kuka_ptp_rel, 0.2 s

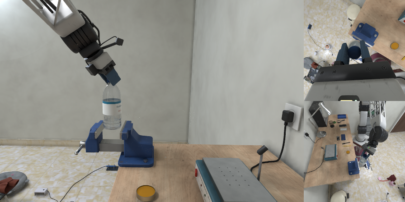R joints -37 -22 37 100 -38 42 -114, 608 344 302, 61 -6 -79, -10 -100 -1, 31. Camera 195 -280 376, 69 70 -20, 71 -70 1

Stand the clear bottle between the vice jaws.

PTP_REL {A1 0.01, A2 0.11, A3 1.30, A4 0.79, A5 -1.59, A6 -1.72, A7 2.09}
GRIP(0.0)
